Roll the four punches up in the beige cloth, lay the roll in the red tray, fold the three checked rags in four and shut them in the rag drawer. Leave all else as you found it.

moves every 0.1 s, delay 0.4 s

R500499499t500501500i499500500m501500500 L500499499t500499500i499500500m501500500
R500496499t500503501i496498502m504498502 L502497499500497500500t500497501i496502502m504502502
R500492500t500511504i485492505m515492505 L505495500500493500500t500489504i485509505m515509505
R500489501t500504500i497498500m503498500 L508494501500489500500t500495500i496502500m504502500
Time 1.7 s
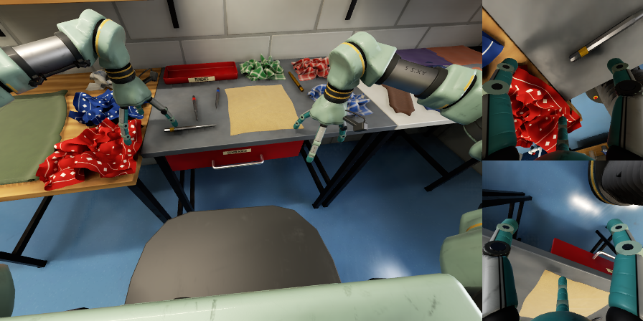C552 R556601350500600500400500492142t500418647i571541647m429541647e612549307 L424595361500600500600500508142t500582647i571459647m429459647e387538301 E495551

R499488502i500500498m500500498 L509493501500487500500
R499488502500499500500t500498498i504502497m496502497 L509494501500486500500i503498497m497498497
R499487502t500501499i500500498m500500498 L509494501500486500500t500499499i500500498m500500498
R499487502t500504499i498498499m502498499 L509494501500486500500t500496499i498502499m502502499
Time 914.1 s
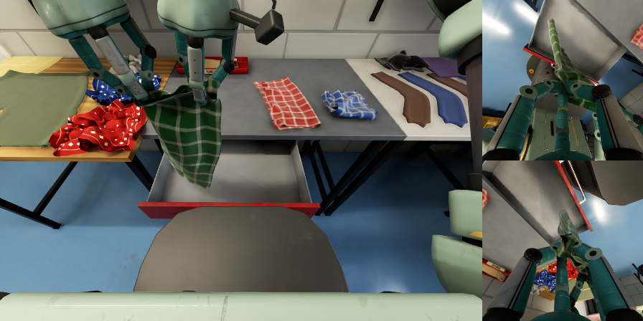C552 R482543317486599505411490455000t500495647i509506649m494502648e558504314 L456543317518598499550492587003t500512644i507497643m492495643e385503287 E500552

hold
hold
hold
hold
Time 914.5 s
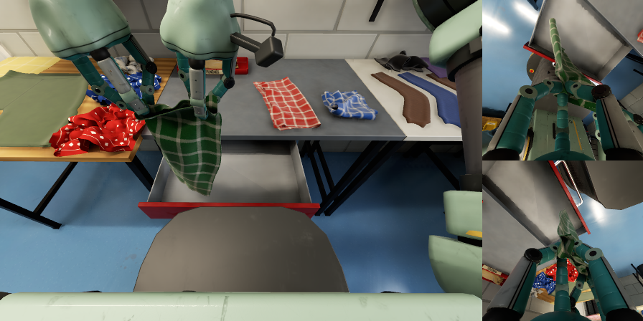C552 R482546315486599504411489455000t500495647i509506649m494502648e558506315 L456546315518598499549492587003t500512644i507497643m492495643e384505286 E500552

R501499499
hold
hold
hold
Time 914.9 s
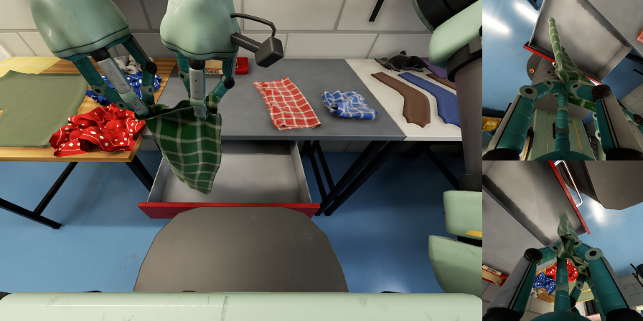C552 R482546315486599504411489455000t500495647i509506649m494502648e558506315 L456546315518598499550492587003t500512644i507497643m492495643e384505286 E500552

hold
hold
hold
hold
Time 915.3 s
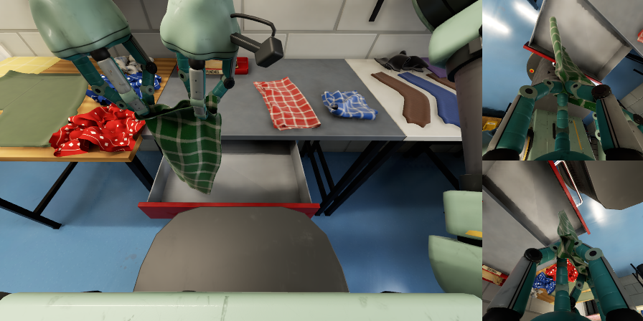C552 R482546315486599504411489455000t500495647i509506649m494502648e558506315 L456546315518598499550492587003t500512644i507497643m492495643e384505286 E500552

hold
hold
hold
hold
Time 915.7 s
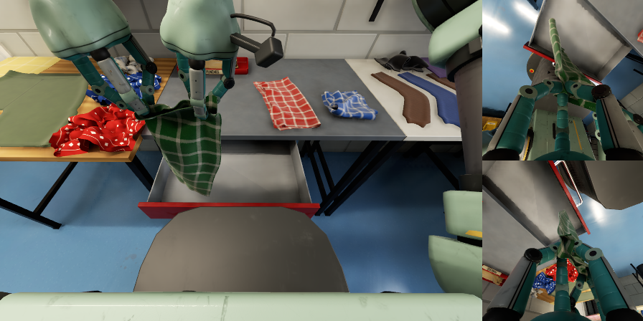C552 R482546315486599504411489455000t500495647i509506649m494502648e558506315 L456546315518598499550492587003t500512644i507497643m492495643e384505286 E500552

hold
L501499499499496501500
L501499499497491501500
L500499499496487501500
L500499499496486501500
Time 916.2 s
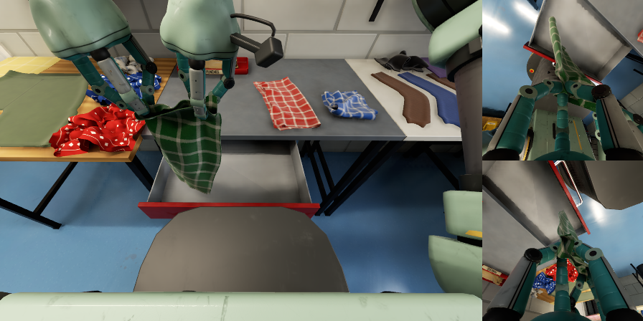C552 R482546315486599504411489455000t500495647i509506649m494502648e558506315 L456546315518598499550492587003t500512644i507497643m492495643e384505286 E500552

R501499498 L500499499495485501500
L500499499495485501500
L500499498495485501500
R502499498500500499500 L500499498495485502500
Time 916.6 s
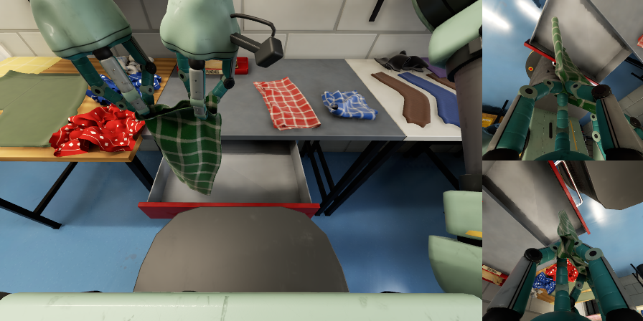C552 R482546315486599504411489455000t500495647i509506649m494502648e558506315 L456546315517599497541495591003t500512644i507497643m492495643e385504287 E500552

L500499498495485502500
L501498499495485502500
L501498499496486501500
L500498499496486501500
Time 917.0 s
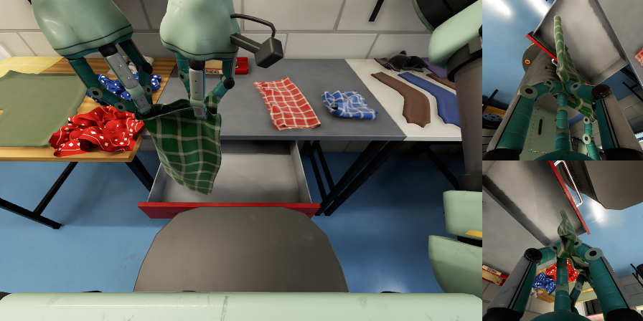C552 R482546315486599504411489455000t500495647i509506649m494502648e558506315 L455546315517598495525501597003t500512645i507497643m492495643e385504287 E500552

L500499499496485501500
R501499498 L500499499495485501500
L500499499495485501500
L500499499495486501500
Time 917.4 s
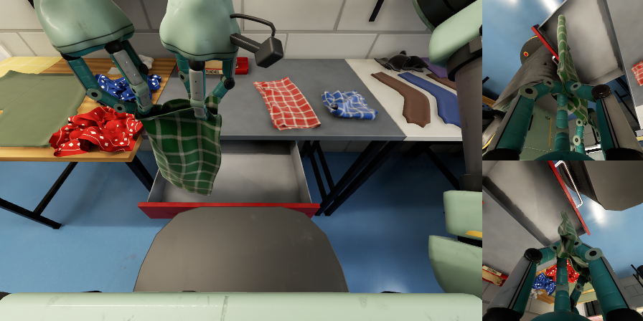C552 R482546315487599504411490455000t500495647i509506649m494502648e558506315 L455546315516598492509507599003t500512645i507497643m492495643e386504287 E500552

R502499499 L501499499497490501500
L501499499
hold
hold
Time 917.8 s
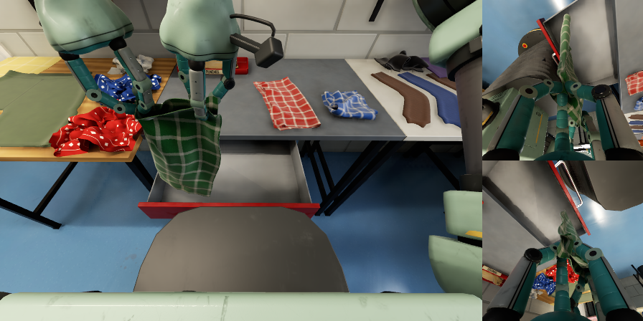C552 R482546315487599504411490455000t500495647i509507649m494502648e558506315 L455546315517598489492512599003t500512644i507497643m492495643e386504288 E500552

hold
hold
hold
hold
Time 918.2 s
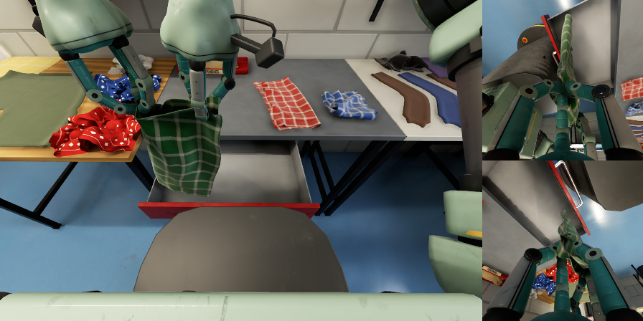C552 R482546315487599504411490455000t500495647i509507649m494502648e558506315 L455546315517598488485514598003t500512644i507497643m492495643e386504288 E500552

hold
hold
hold
R501500499 L501503499501500500500
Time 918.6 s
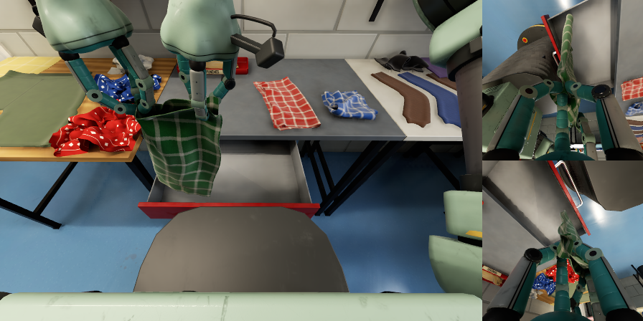C552 R482546315487599504411490455000t500495647i509507649m494502648e558506315 L455546315517598489485514598003t500512644i507497643m492495643e386504288 E500552

R500500499 L501508499502500500500
R500501500501500501500 L501512500502499500500
R500502501 L501513500502499500500e497505501
R501503501 L501513501
R501504501 L501513500
R501506501 L501513501501500500500
R501509502 L501514502
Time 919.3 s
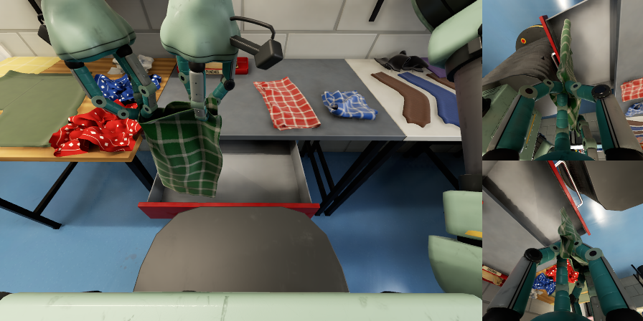C552 R482547315486599505411490455000t500495647i509507649m494502648e558506315 L455550315517598490485512598003t500512644i507497643m492495643e385506288 E500552

R501512503 L501514503
R502514503 L501514503
R502514503 L501513503
R501513504 L501512504
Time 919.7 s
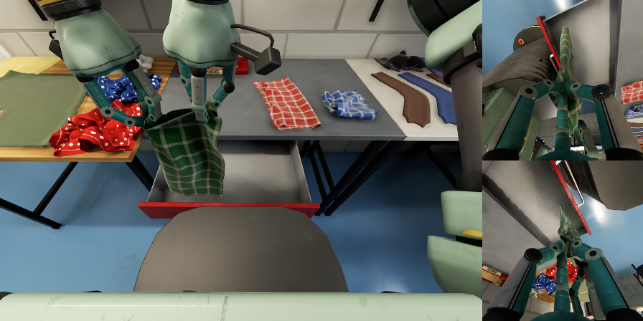C552 R482549316486599505411490455000t500495647i509507649m494502648e558508316 L455555316517598491485511598003t500512644i507497643m492495643e384508289 E500552

R501512505 L500512505
R501512506 L500511506
R501511506 L500511507
R501511507 L501511507
